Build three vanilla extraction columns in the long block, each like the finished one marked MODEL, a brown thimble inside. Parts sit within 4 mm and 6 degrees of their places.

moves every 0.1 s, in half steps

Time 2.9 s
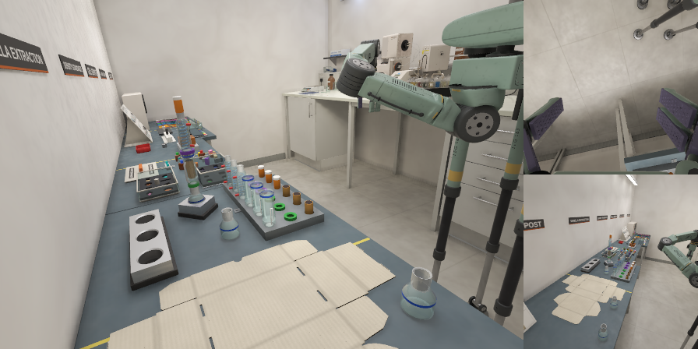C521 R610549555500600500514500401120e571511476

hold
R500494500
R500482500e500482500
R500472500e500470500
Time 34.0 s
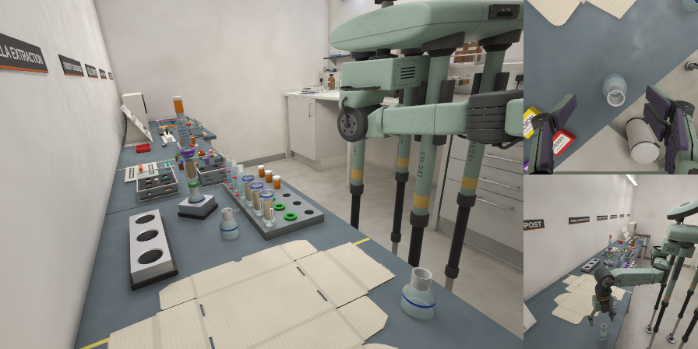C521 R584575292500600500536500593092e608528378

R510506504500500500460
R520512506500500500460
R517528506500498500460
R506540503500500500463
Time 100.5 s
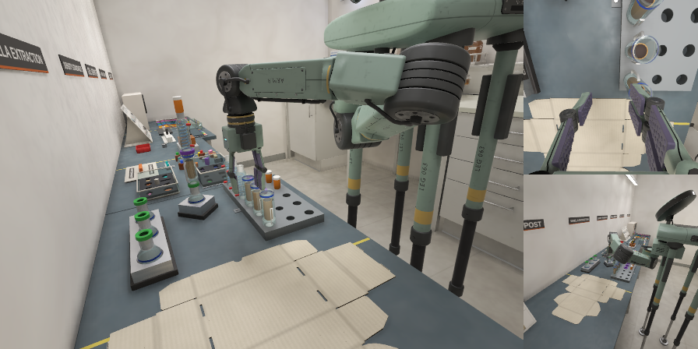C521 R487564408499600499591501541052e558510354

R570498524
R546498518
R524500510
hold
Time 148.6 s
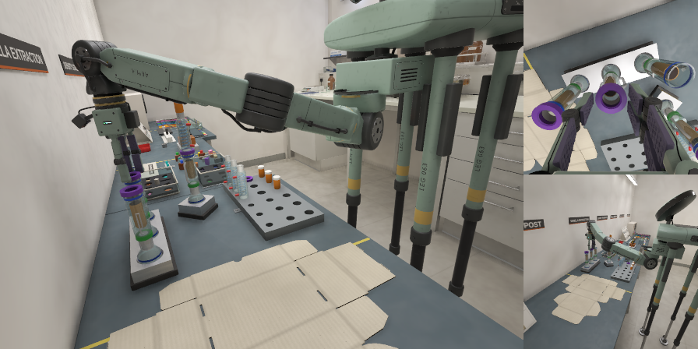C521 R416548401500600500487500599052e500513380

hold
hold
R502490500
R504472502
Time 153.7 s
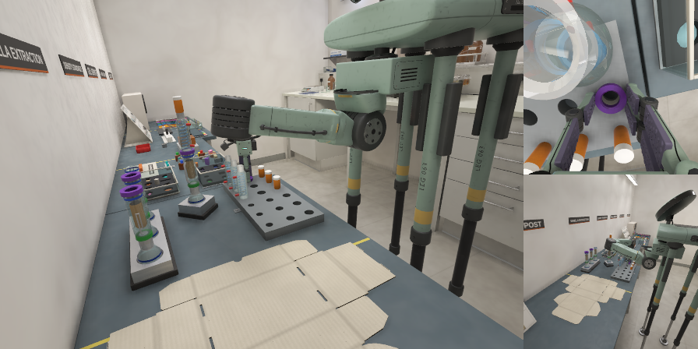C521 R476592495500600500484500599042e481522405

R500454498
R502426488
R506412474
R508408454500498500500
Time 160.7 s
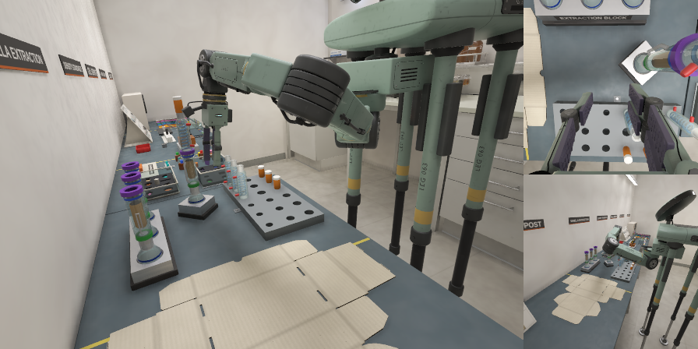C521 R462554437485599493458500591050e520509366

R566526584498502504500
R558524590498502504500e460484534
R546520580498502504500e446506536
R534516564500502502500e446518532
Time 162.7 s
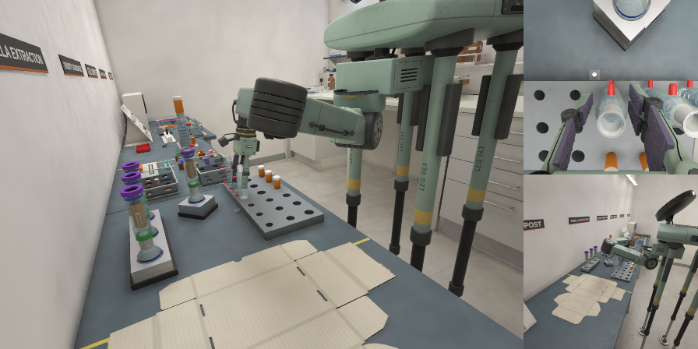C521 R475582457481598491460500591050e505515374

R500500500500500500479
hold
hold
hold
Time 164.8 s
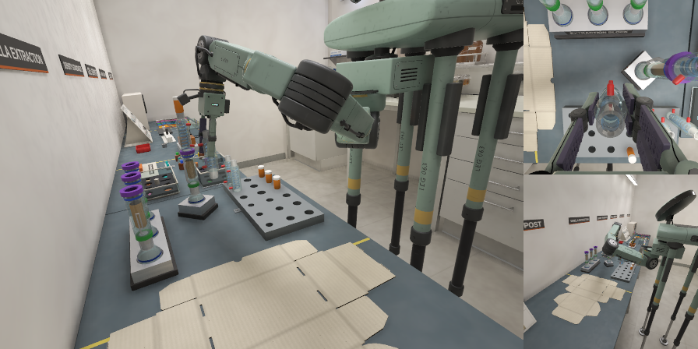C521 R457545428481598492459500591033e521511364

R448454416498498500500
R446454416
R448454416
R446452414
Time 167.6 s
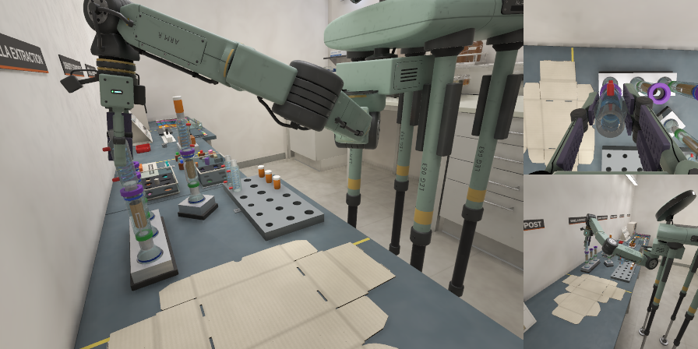C521 R426532379481598491457500590033e517511367

R500510500
R500510502
R500510500
R500508500
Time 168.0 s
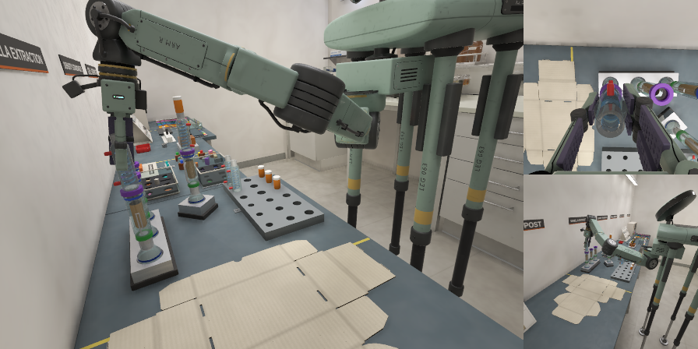C521 R426534379481598491457500590033e518512366

R500506500
hold
R500500500
hold
R500500500500500500512
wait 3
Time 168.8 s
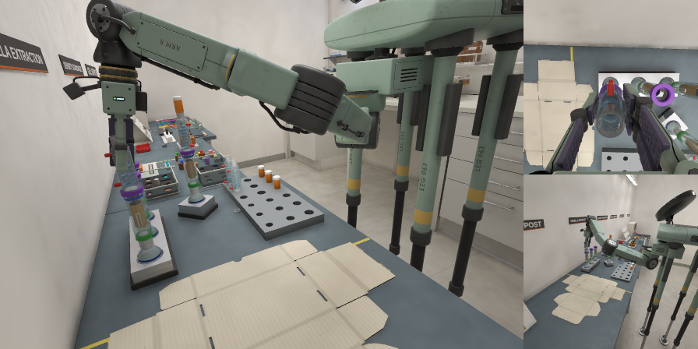C521 R426535379481598491457500590033e518512366

hold
hold
hold
hold
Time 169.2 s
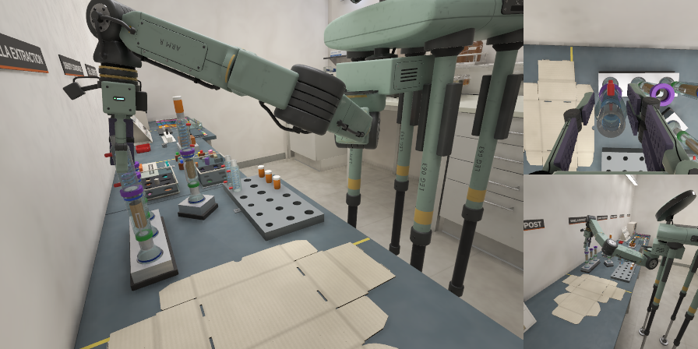C521 R426535379481598491457500590045e518512366

R502500502
R518496510
R540492518
R564486530
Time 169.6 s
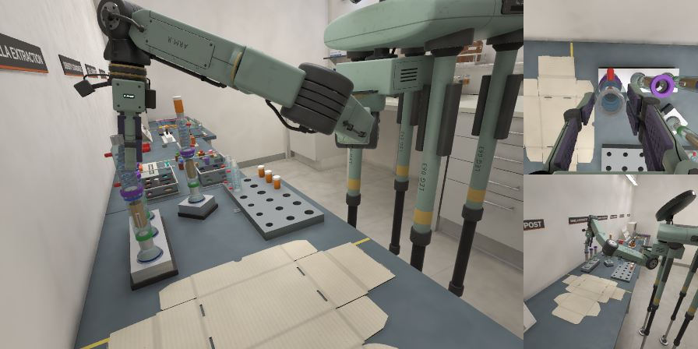C521 R432534381481598491457500590045e521512364

R580484542500500500505e564476478
R574494554e556470486
R560506568
R544522586502502498500
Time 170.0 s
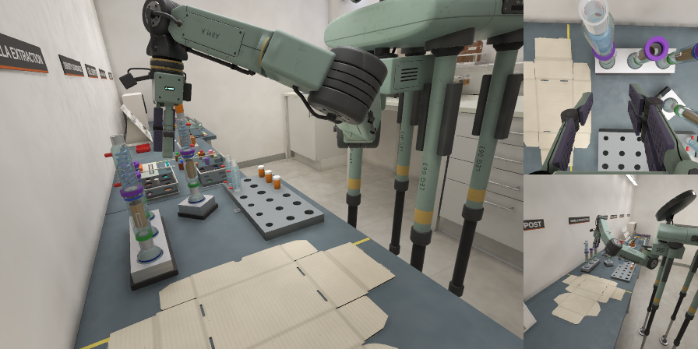C521 R446533393480598490457500590050e531508361

R532530598
R528534606
R528534606
R528536604
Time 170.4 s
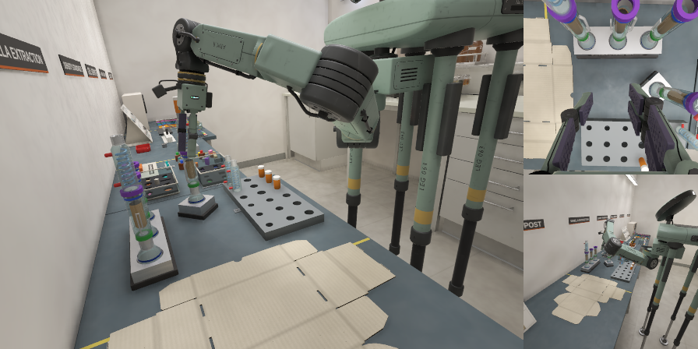C521 R452540414481598491457500590050e529507362

R530536604500502498500
R530536606
R528532604502502500500
R528534604e452492534
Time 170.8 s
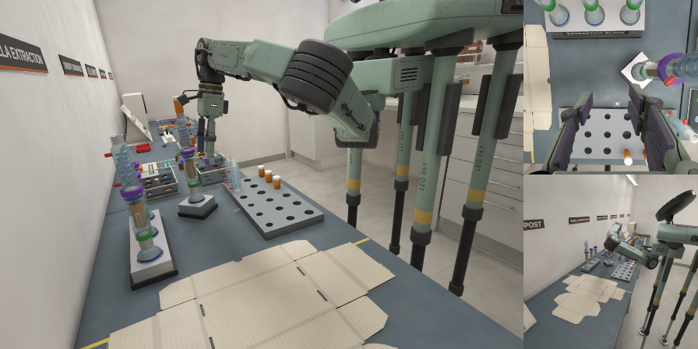C521 R458547436481598491458500591050e521504368

R528534602e444498538
R528536604e426518544
R528534604e424518550
R528534604502502500500e432504560
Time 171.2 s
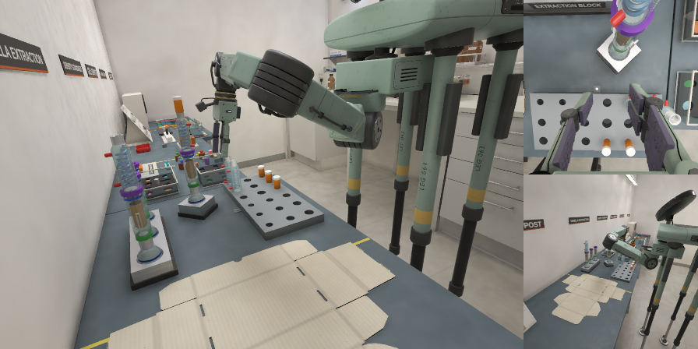C521 R463555457481598491458500591050e507506377

R528530598500502500500e442492564
R524526580e446508556
R516520558e452526540
R508510528e472526518
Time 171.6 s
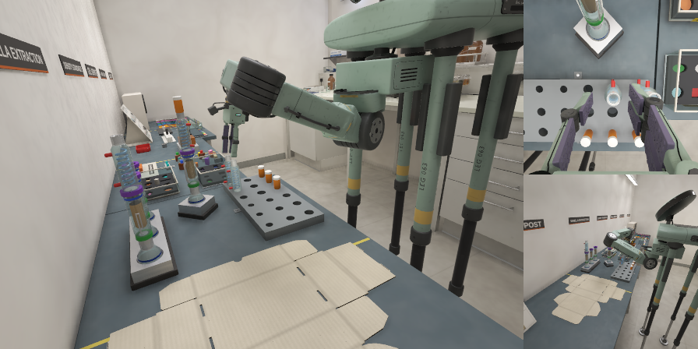C521 R468560472481598491459500591050e496507388

hold
hold
hold
R498520500
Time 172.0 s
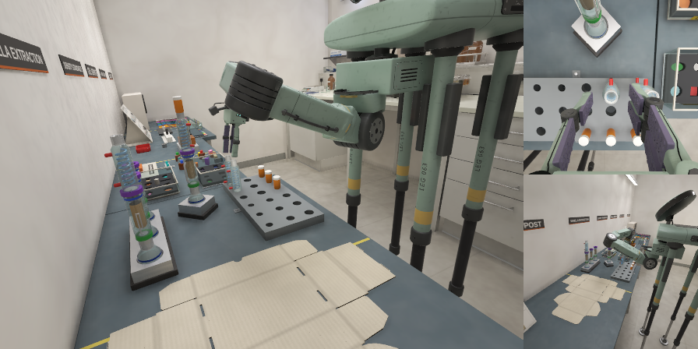C521 R468560473481598491459500591050e495508389

R498542500
R500562500
R500568500
R500568500
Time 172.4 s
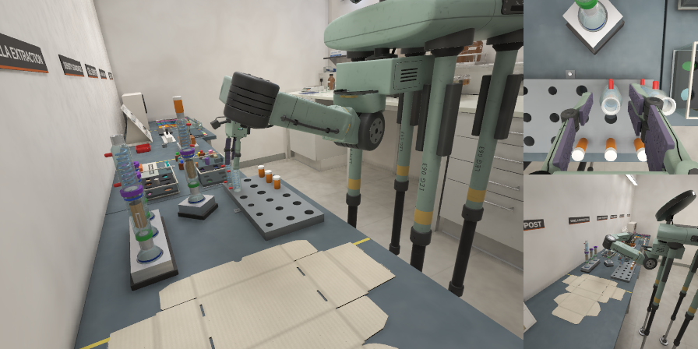C521 R468572473481598491459500591050e493512389

R500562500
R500548500
R500532500
hold
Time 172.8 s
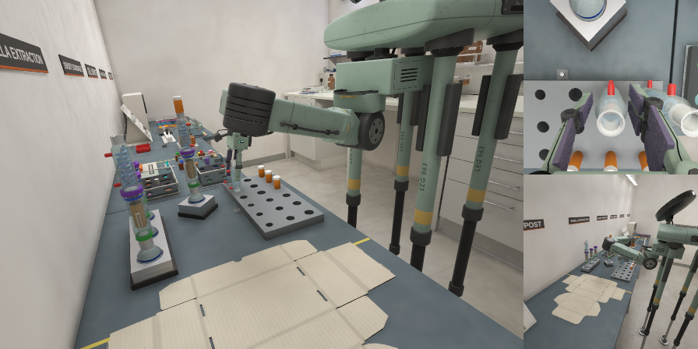C521 R468581473481598491459500591050e491517388

R502504500
hold
R500500500500500500479
hold
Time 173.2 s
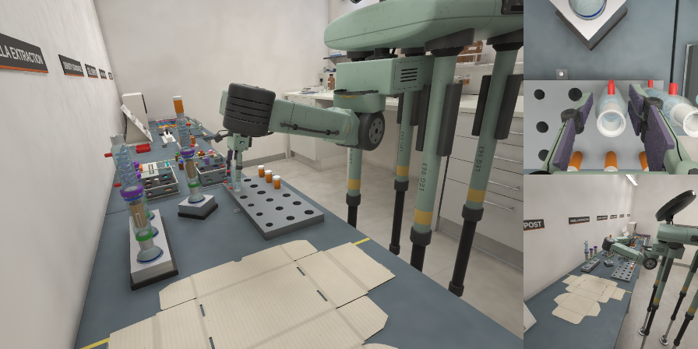C521 R468582473481598491459500591049e491517388

hold
hold
hold
hold
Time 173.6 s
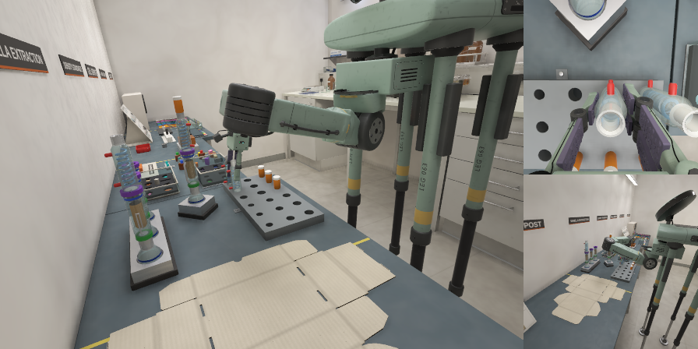C521 R468582473481598491459500591033e491517388

hold
R500500500500500500495
hold
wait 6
R500478500
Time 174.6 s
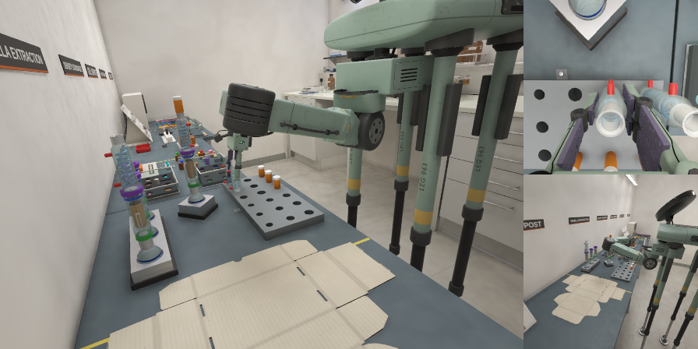C521 R468582473481598491459500591033e491517389

R500452498e506486498
R500424498
R498410494
R498420478500500500500
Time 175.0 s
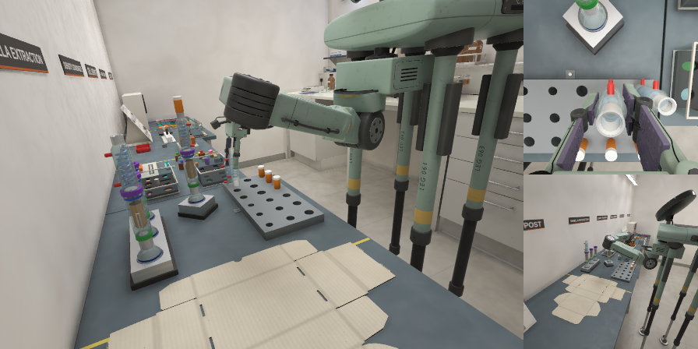C521 R468568472481598491459500591033e494512388

R498438456
R494464424
R490478402
R486476394e564524428
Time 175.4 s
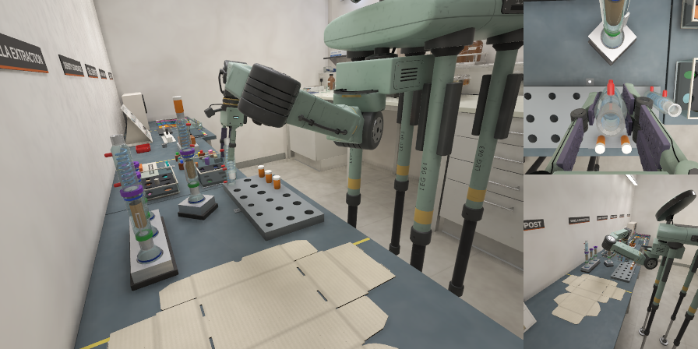C521 R467559458481598492459500591033e504511377

R480464394e562520440
R472452400498498500500e556512452
R466446406e550496466
R456442410e554468478
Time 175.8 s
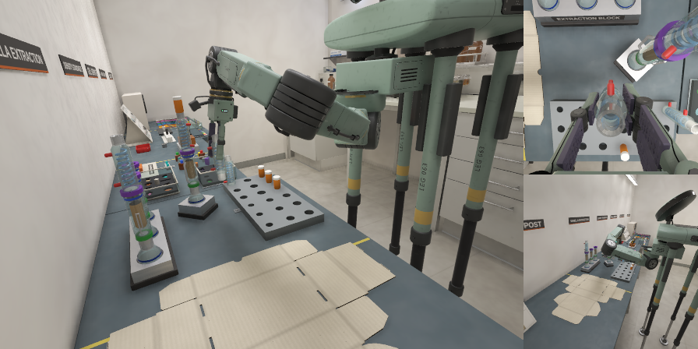C521 R461550437481598492459500591033e516514366

R448442414500498500500e544462490
R442442420
R436444426
R426442432
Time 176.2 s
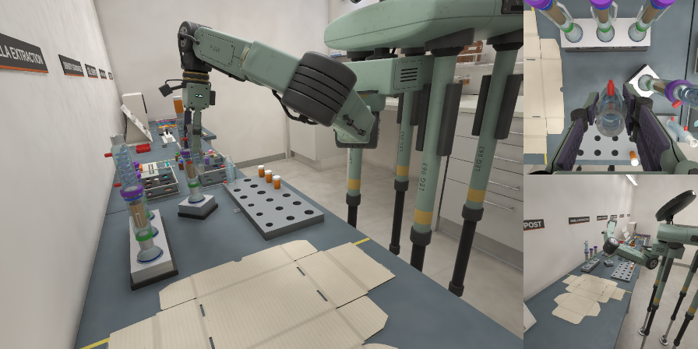C521 R450538420482598492458499591033e521508365

R420444440
R414442444498498502500
R412446450
R408452454
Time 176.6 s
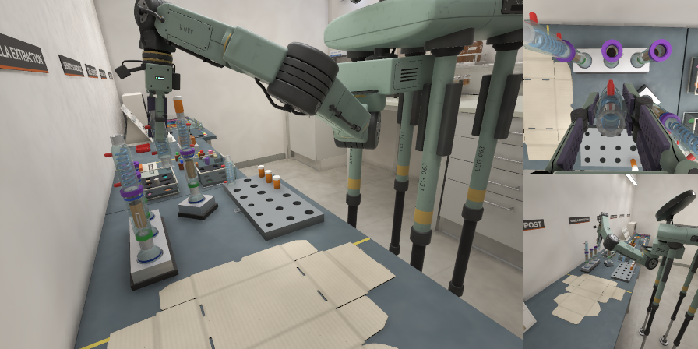C521 R433526408482598492457499590033e515504372

R408460460
R424482472
R444502482
R468526492
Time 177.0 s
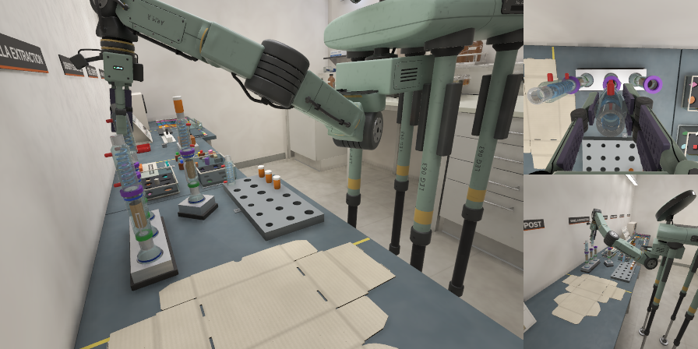C521 R417522401482598492457500590033e505502381

R486538498
R496528500
hold
R500500504
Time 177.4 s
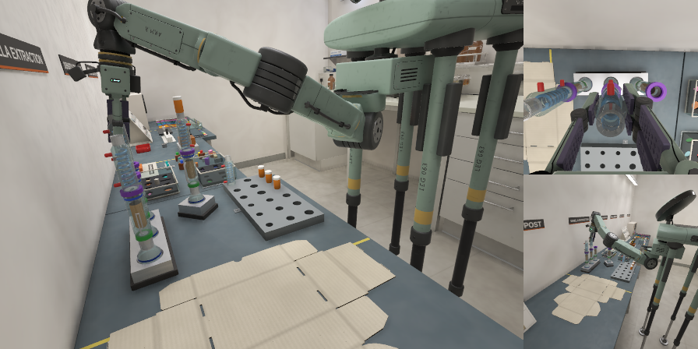C521 R415527401481598491457500590033e505504380

hold
hold
hold
R500502500
R500506500
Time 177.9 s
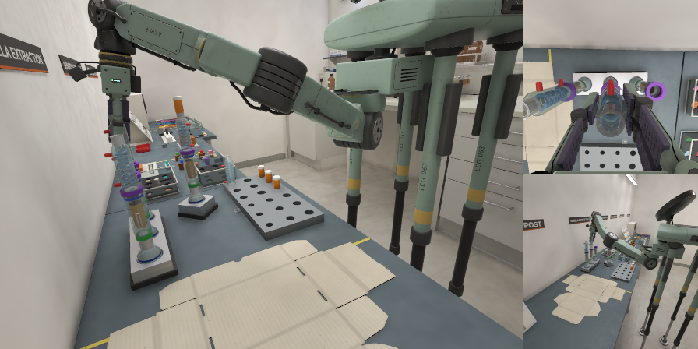C521 R415527401481598491457500590033e505504380

R502508500
R502510500
R500510500
R500510500
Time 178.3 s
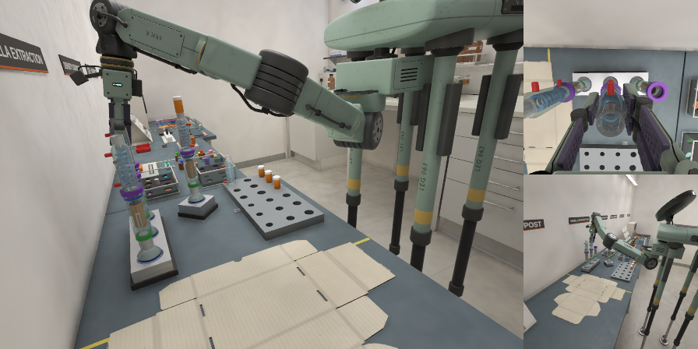C521 R416529401481598491457500590033e505505379

R500510500
R500510500
R500510498
R500508498
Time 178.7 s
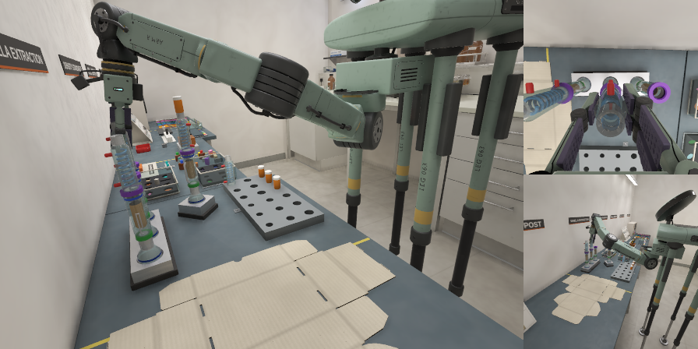C521 R416531401481598491457500590033e505506378

R500510500
R500510500e498512496
R500510500
R500510500
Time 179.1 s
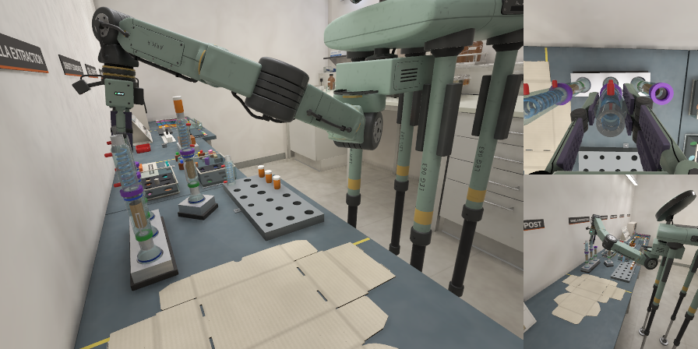C521 R416534401481598491457500590033e505508377

R500506500
R500504500
hold
hold
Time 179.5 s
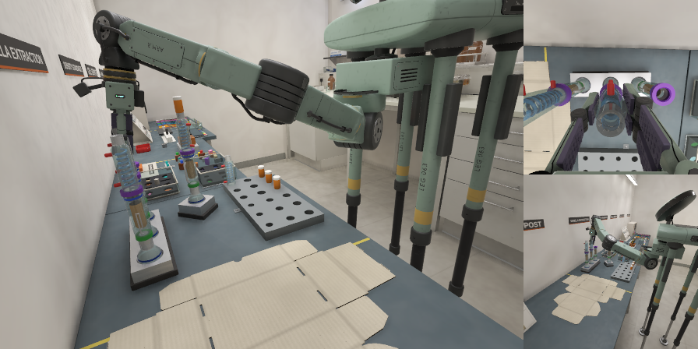C521 R415535401481598491457500590033e505509377

R500500500500500500512
hold
hold
hold
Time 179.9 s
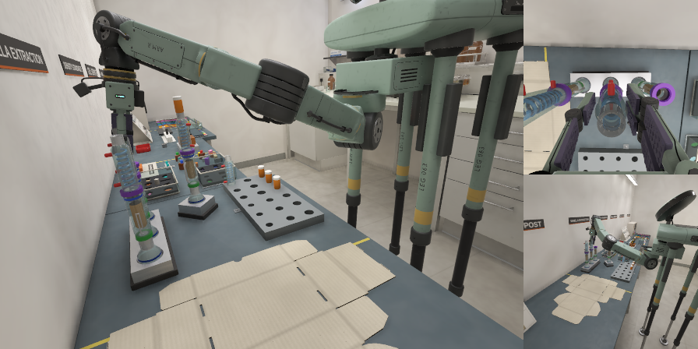C521 R415535401481598491457500590045e505509377

hold
hold
R504500502
R520496510
R540492520
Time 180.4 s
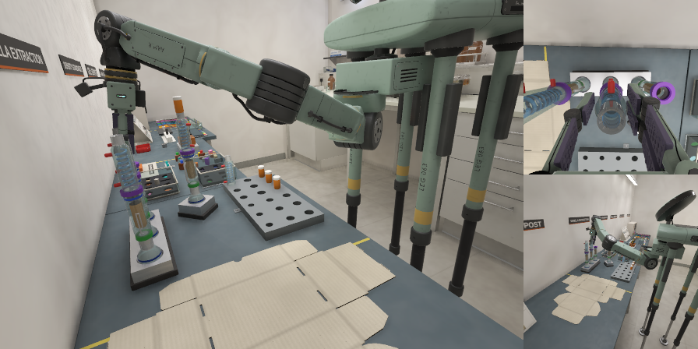C521 R417534402481598491457500590045e506509376

R566486532
R588486542500500500505
R596494552500502500500
R596508558500504498500
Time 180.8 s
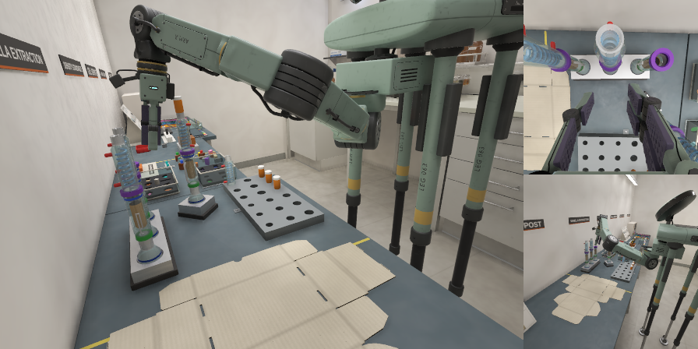C521 R433532410480598491458500591050e515506370

R592522564500508496500e528510476
R586530568502510496500
R580534574502510498500
R572534578502510498500
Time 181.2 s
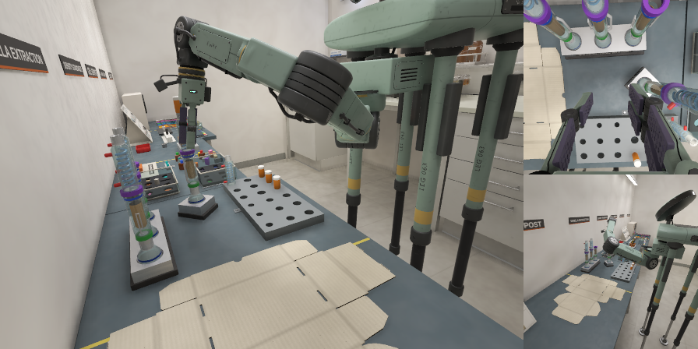C521 R451537424480598492463500593050e521508366

R566538588500512498500
R558538594500512498500
R546538600502512498500
R534536602502510498500e448496538
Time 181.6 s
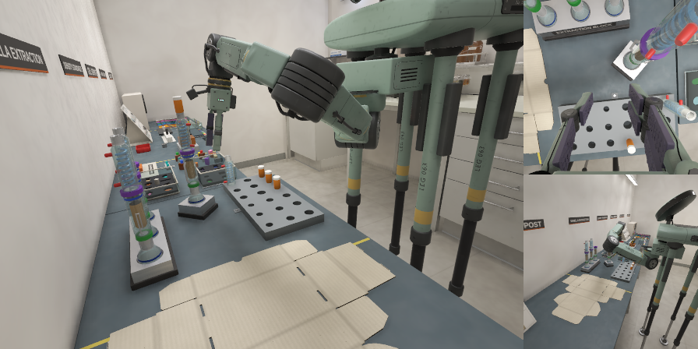C521 R463545442480598493471501596050e517507369

R524536606502512498500
R512536604502512500500
R502534606502510500500
R492534608500510500500e420510578
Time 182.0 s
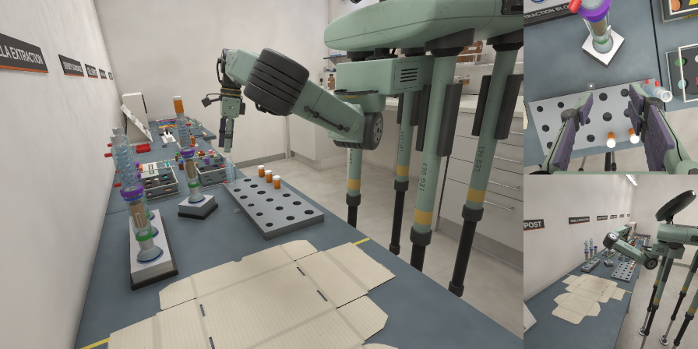C521 R466553464479598495478500598050e504504381

R484530606500510500500e414532582
R478532604502510500500e424530584
R478524582502508500500e450514568
R484516558502506500500
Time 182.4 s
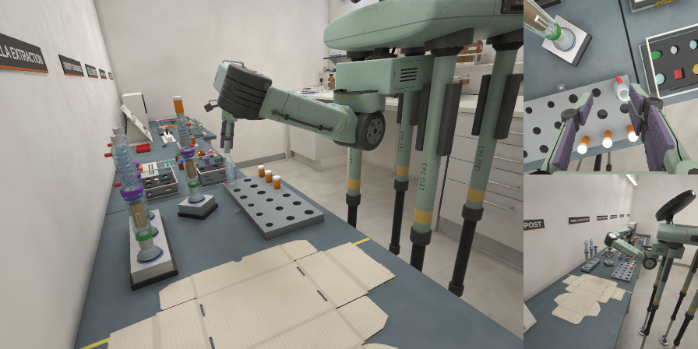C521 R462559484480598496485501599050e489509398

R490508530
R496504510
hold
hold
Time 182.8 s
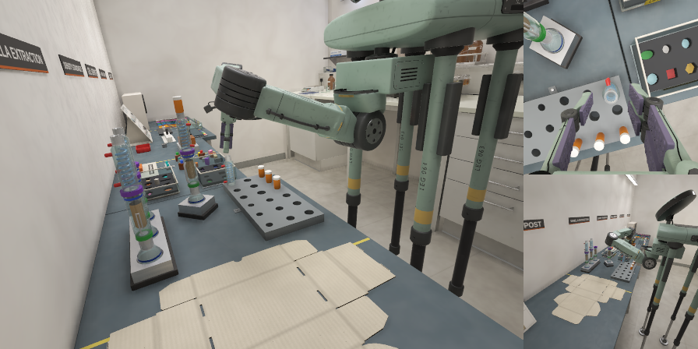C521 R461560488480598497486500599050e487509401

R500518500
R498540500
R498562500
R500570500
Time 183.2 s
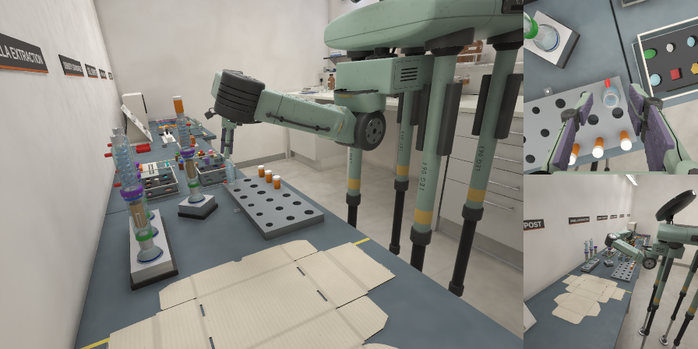C521 R461567488480598497486500599050e486512401

R502570500
R500562500
R500546500
R500532500
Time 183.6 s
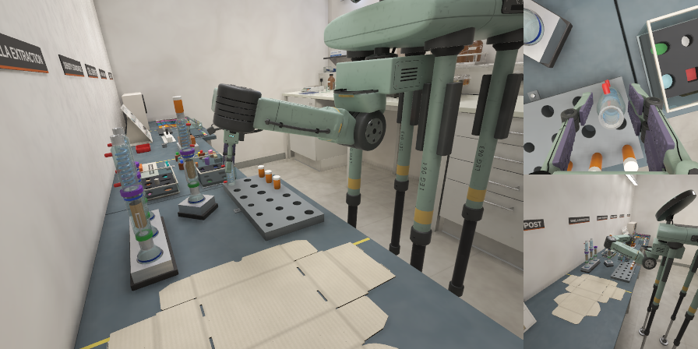C521 R461580488480598497486500599050e484517400

R500516500
hold
hold
R500498500500500500479
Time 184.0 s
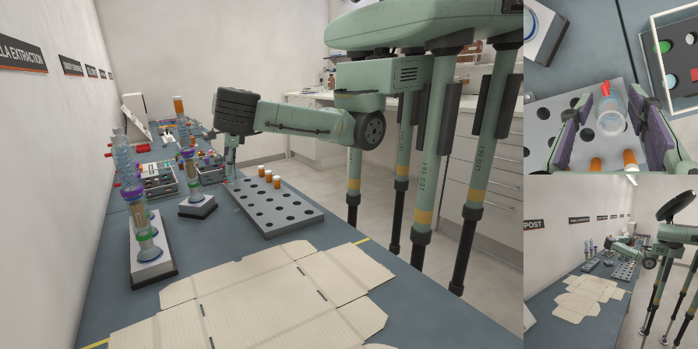C521 R461582488480598497486500599050e484518400

hold
hold
hold
hold
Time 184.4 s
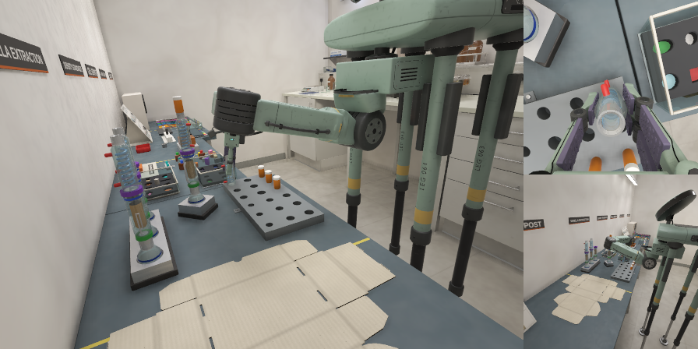C521 R461581488480598497486500599033e484518400

hold
hold
hold
R500480500
R500454498
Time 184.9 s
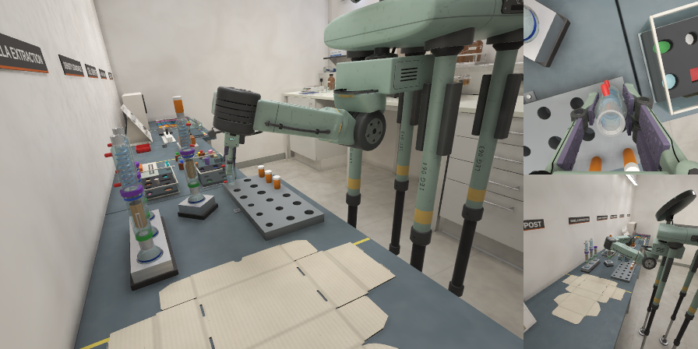C521 R461580488480598497486500599033e484518400

R500426498e510472500
R496410500e510468504
R478412496
R458424488
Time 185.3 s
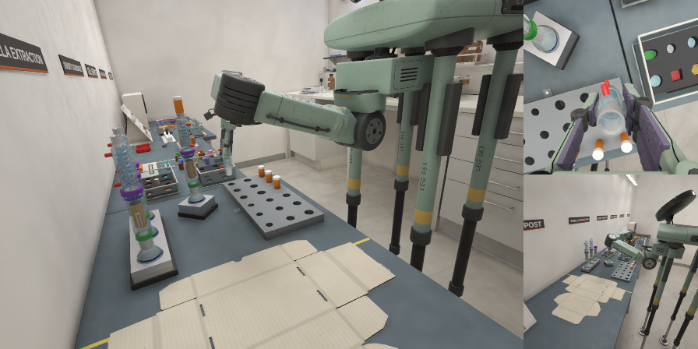C521 R460566488480598498486500599033e486511400

R430444480
R410456474
R404456468
R410444464500498502500
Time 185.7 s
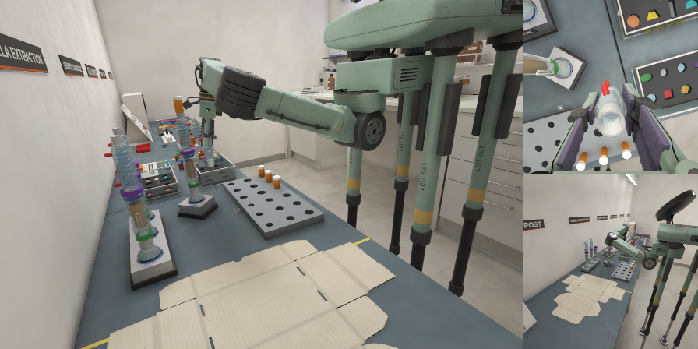C521 R443553483481598497486500599033e487509401

R418434458
R424428454
R430426450
R434426444
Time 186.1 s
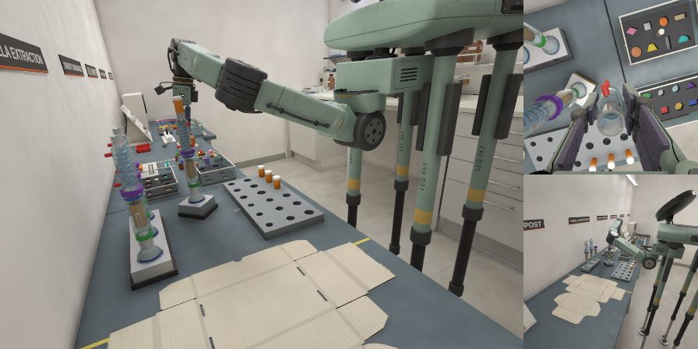C521 R427539473480598498485499599033e488505404

R438432436498498502500
R438440428
R442454416
R448468406
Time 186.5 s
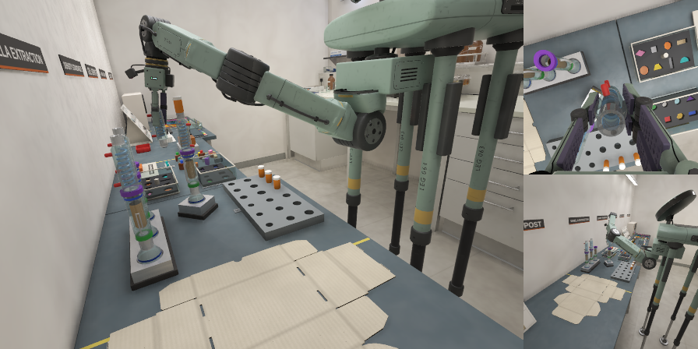C521 R414526459480598497485500599033e489501405

R458476398
R464476394500498502500
R474478392
R482484398
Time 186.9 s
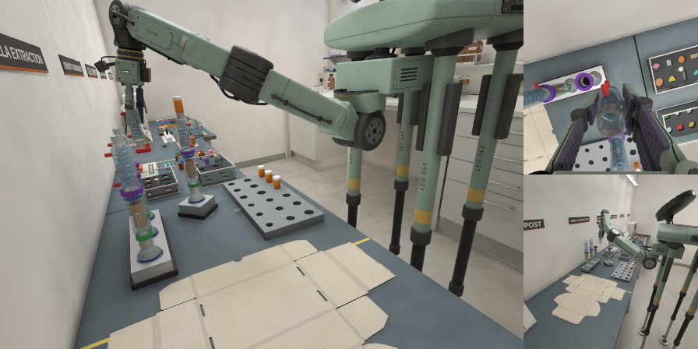C521 R406521437480598497484499599033e491500401

R488496416
R492510440
R496528470e502520478
R498538488e500524478
